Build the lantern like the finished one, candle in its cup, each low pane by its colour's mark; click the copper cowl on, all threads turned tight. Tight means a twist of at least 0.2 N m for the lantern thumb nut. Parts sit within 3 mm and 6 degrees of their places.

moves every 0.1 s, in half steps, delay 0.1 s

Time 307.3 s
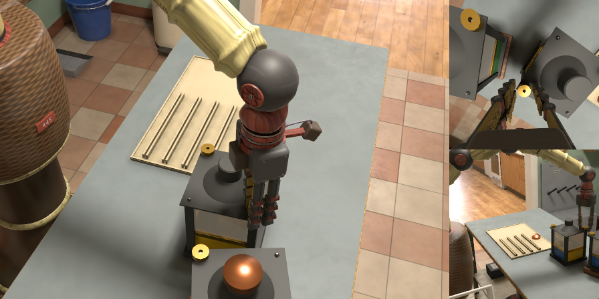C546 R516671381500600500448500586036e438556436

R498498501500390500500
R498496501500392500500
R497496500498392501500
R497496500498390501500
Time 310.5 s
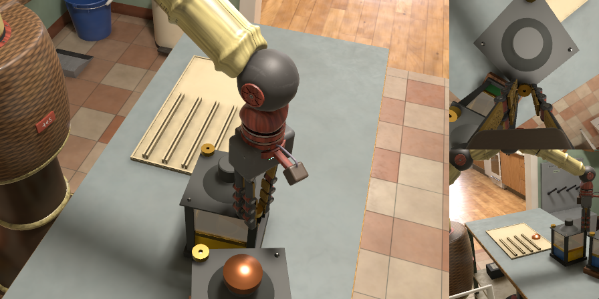C546 R517671381500600500581500559025e438556436

hold
hold
hold
hold
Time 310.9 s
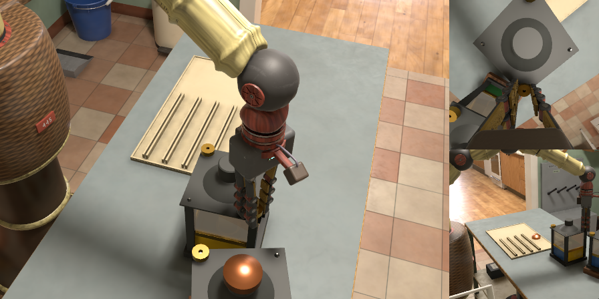C546 R517671381500600500581500559024e438556436

hold
R497496500502546499500
R497496500502592499500
R497496500502608499500
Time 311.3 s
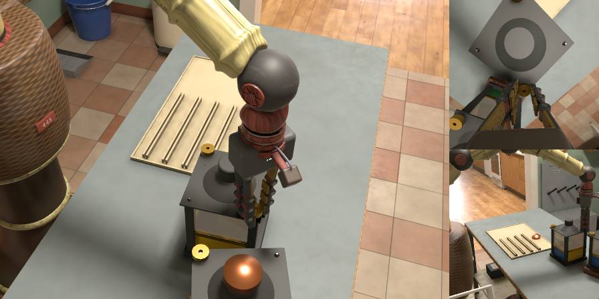C546 R517671381500600500596500529024e438556436

R498496501502608499500
R498496501502610499500
R498496501502610499500
R498496501500610497500
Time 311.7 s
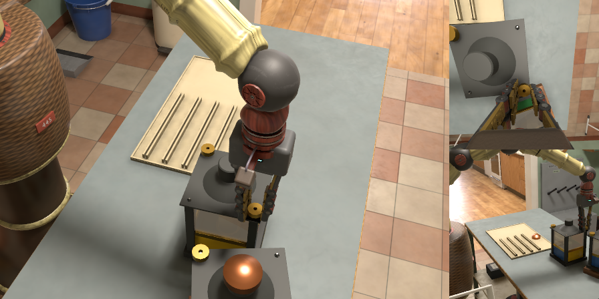C546 R517671381499600500587501450024e438556436

R498496501500610497500
R498496501502610499500
R498496501500608497500
R498498501500608497500
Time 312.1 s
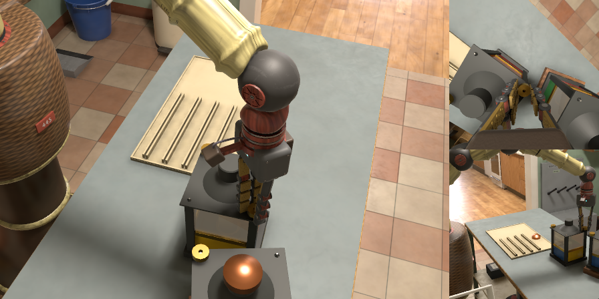C546 R516671381500600500523500403024e438556436

R500498500502610499500
R499498498500610497500
R499498498500610497500
R499498498500610497500
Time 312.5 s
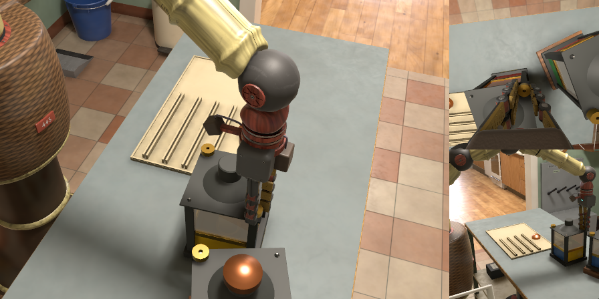C546 R517671381499600500444500417024e438557436

R499498498500610497500
R499498498499610498500
R499498498499610498500
R499498498499610498500
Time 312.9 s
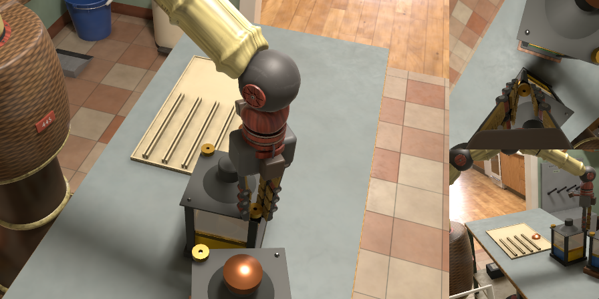C546 R517671381499600500401499484024e438557435

R499498498499610498500
R497498500499610498500
R497498500499610498500
R496498498499610498500
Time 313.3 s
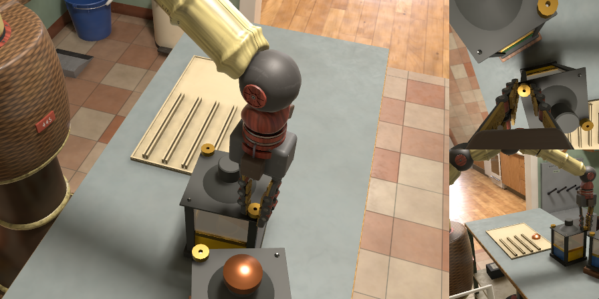C546 R517671381499600501421499562024e438557435

R496498498499610498500
R496498498499610498500
R497498500499610498500
R497498500499610498500
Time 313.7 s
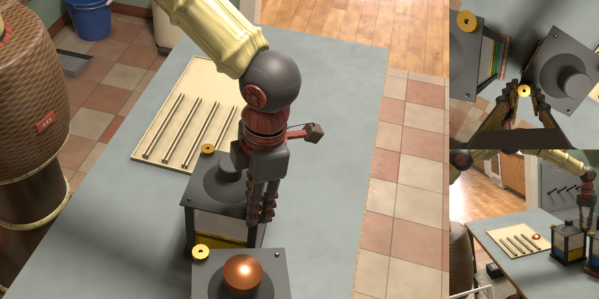C546 R517671381499600501491499600024e438557435

R497498500499602498512
R497498500499564498500
hold
hold
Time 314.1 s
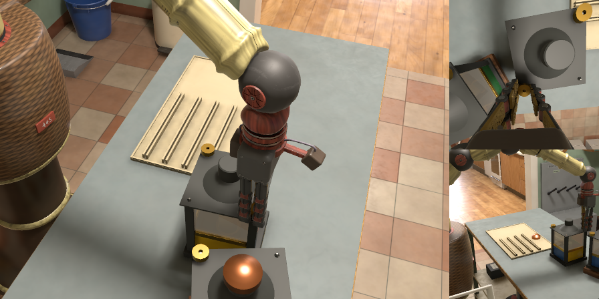C546 R517671381499600501539500592025e438557435

R496498501499500498500
hold
Re513510494
hold
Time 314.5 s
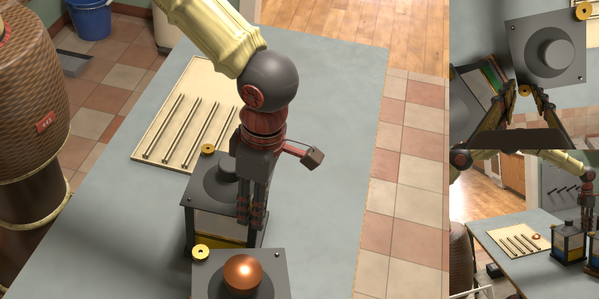C546 R517671381500600500539500592035e438556435

hold
hold
R498498501500454500500
R498498501498408501500
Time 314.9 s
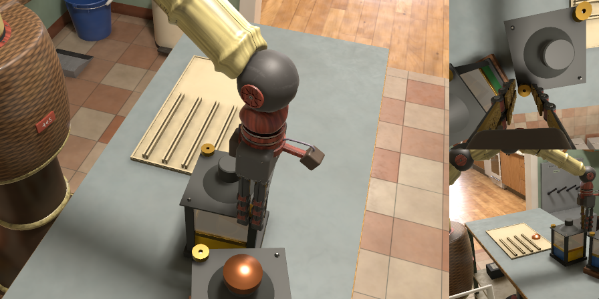C546 R517671381500600500527500596035e438556435

R496500501498392501500
R496500501498390501500
R494500500500390500500
R494500500500390500500
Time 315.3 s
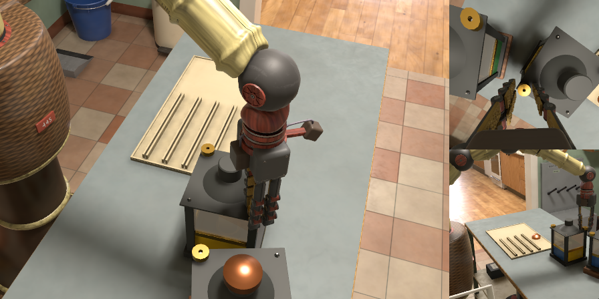C546 R517671381500600500449500586036e438556435

R496500498498390501500
R497500500497390500500
R497500500499390498500
R494500500500390500500
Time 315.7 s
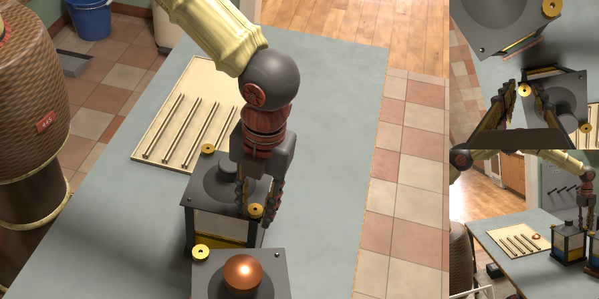C546 R517671381500600500402500521036e438556436

R497500497498392501500
R497500497497392500500
R499500498499390498500
R497500500500390500500
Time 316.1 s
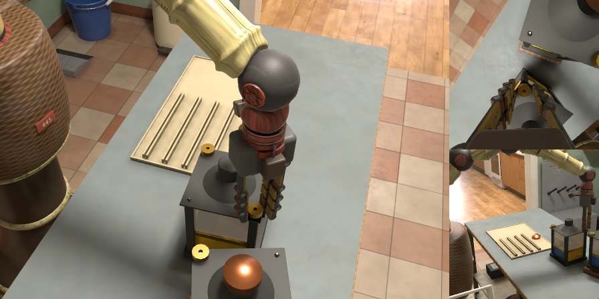C546 R517671381500600500418500443036e438556435

R497500500500390500500
R496500501497390500500
R494500502497390500500
R494500502498390501500
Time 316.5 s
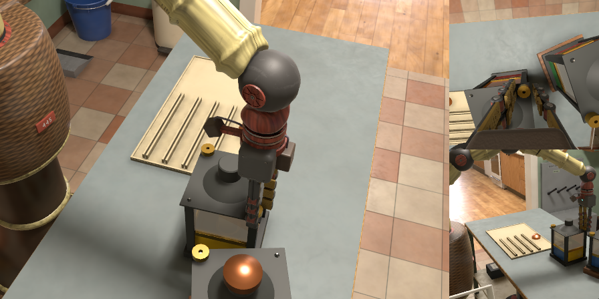C546 R517671381500600500486500401036e438556436

R494500500498390501500
R496500498500390500500
R496500498499390498500
R497500500497392500500
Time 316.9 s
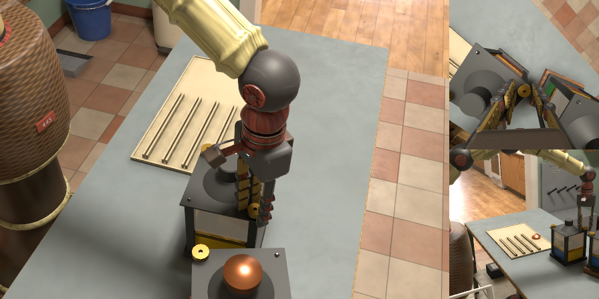C546 R517671381500600501563501422036e438556435

R497500500497392500500
R499500498499390498500
R496500498499390498500
R496500498499390498500
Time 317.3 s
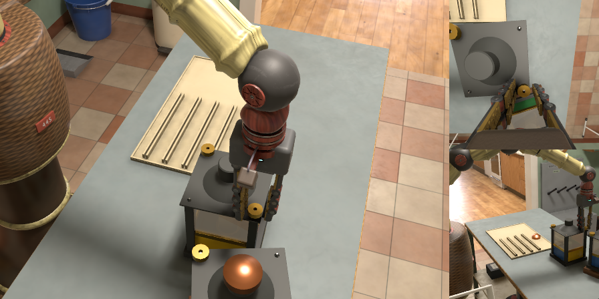C546 R517671381500600500600500492036e438556435

R497500497498390501500
R499500498497398500464
R500500500499436498500
R495500504500476500500
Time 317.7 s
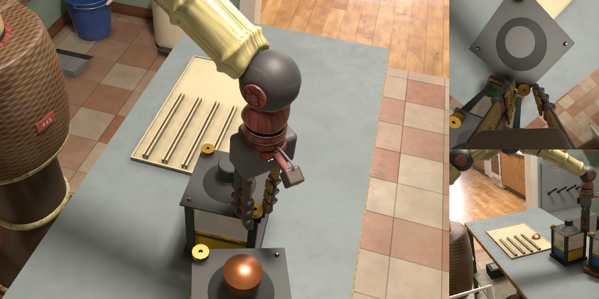C546 R517671381499600500583500556036e438556435

hold
hold
hold
hold
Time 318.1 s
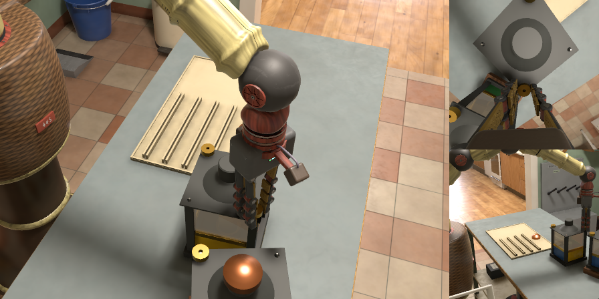C546 R517671381499600500581500558025e438556435

hold
hold
hold
hold
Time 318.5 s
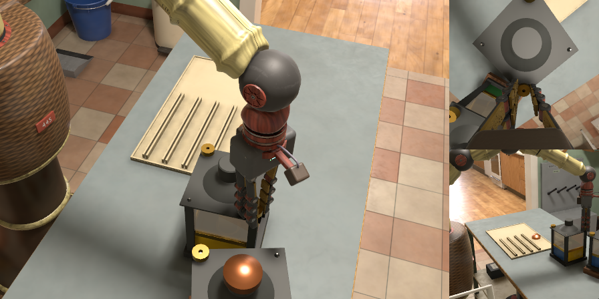C546 R517671381499600500581500558024e438556436

hold
R496500501502546499500
R496500501502592499500
R496500501500610497500
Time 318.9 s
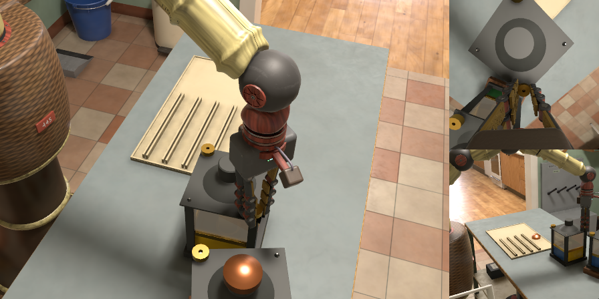C546 R517671381499600500595500530023e438556435

R496500501500612497500
R496500501500612497500
R496500501502614499500
R496500501502614499500
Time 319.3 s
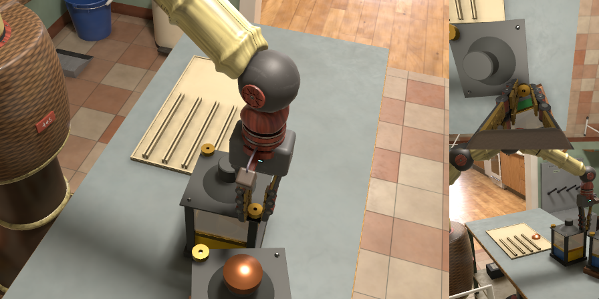C546 R517671381500600500587500451023e438556435

R497500503500612500500
R497500503500612497500
R498500501500612497500
R498500501500612497500
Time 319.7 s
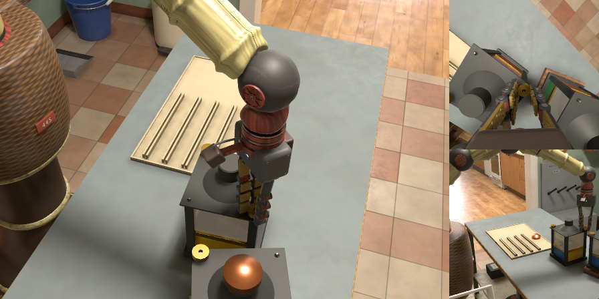C546 R517671381499600500524500403023e438556435

R498500501500612497500
R498500501500614497500
R498500501500614497500
R500500500500612497500
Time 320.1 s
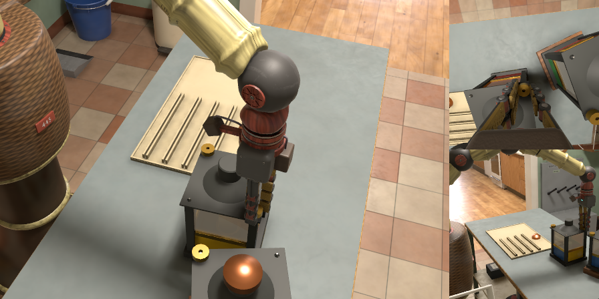C546 R516671381499600500454500411023e438557435

R500500500499612498500
R500500500499612498500
R500500500499614498500
R499500498499614498500
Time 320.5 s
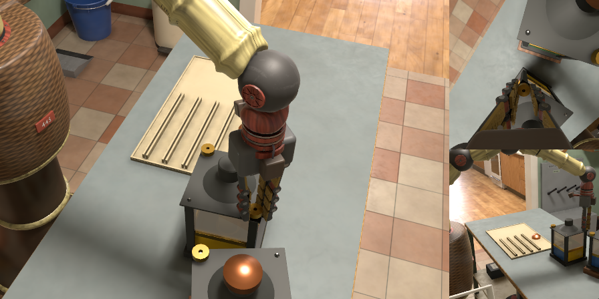C546 R516671381499600500404499473023e438557435

R499500498499612498500
R499500498499612498500
R499500498499612498500
R499502498499612498500
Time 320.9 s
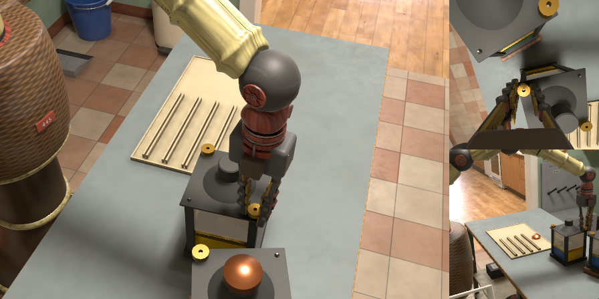C546 R517671381499600501420499560023e438557435

R499502498499612498500
R499502498499614498500
R496502498499614498500
R496502498499612498500
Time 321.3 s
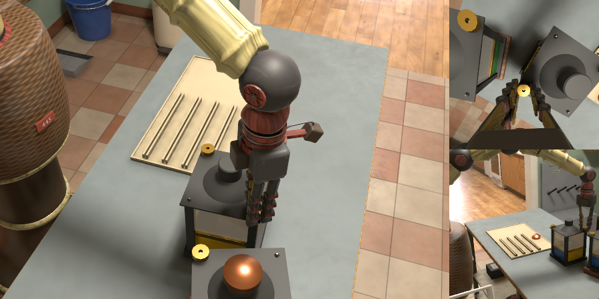C546 R517671381499600501490499599023e438557435

R496502498499604498513
R496502498499568498500
hold
hold
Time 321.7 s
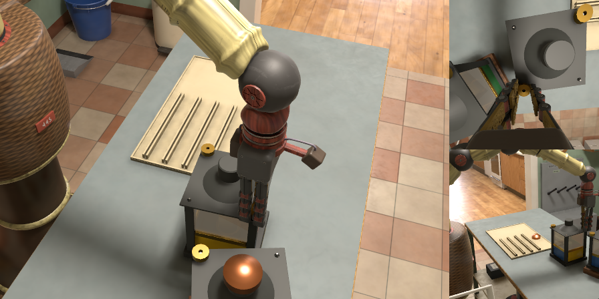C546 R517671381500600500538500592027e438557435

hold
hold
hold
hold
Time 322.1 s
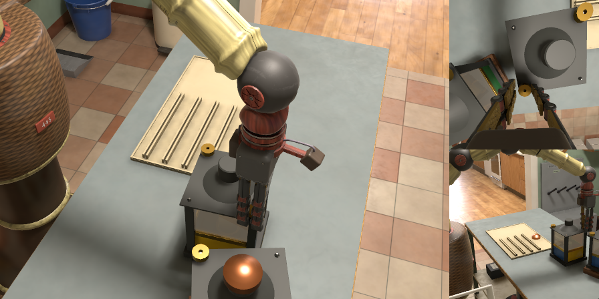C546 R517671381500600500538500592036e438557435

R498502501500458500500
R498500501498412501500
R496502501497392500500
R494502502497390500500
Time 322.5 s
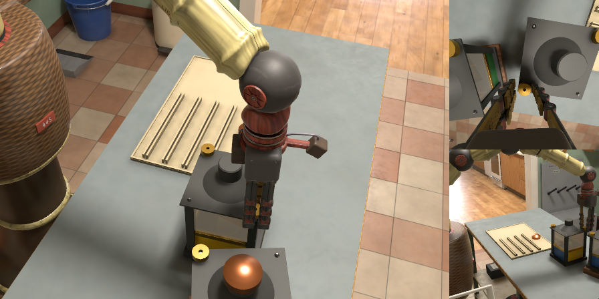C546 R517671381500600500487500599036e438557435

R491502502498390501500
R493502501498390501500
R495502497498390501500
R495504497498392501500
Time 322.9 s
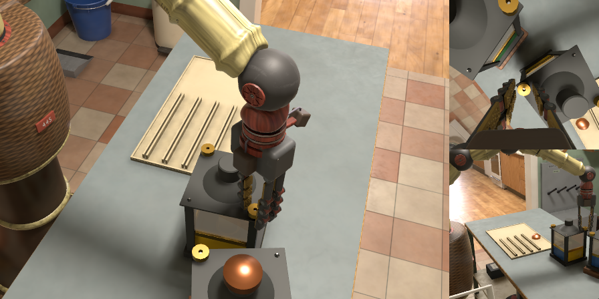C546 R517671381500600500419500558037e438557436

R496504498500392500500
R496502498499390498500
R497502497499390498500
R497504497497390500500
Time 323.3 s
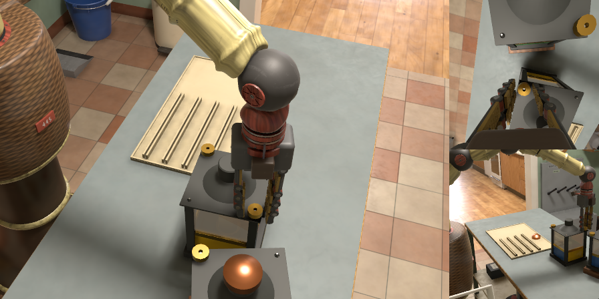C546 R517671381499600501402500481037e438557435

R499502496499390498500
R497504500500390500500
R496502501499390498500
R496502501497390500500
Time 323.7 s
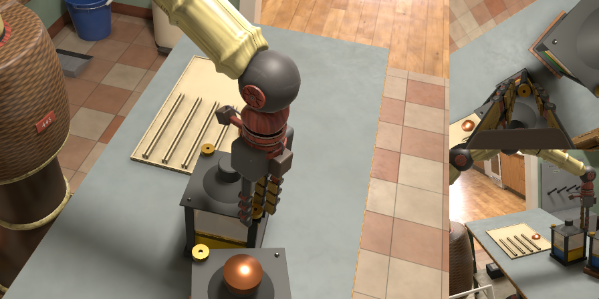C546 R517671381500600501447501415037e438557435

R493502501498390501500
R493504501498390501500
R494504500497390500500
R494504500497390500500
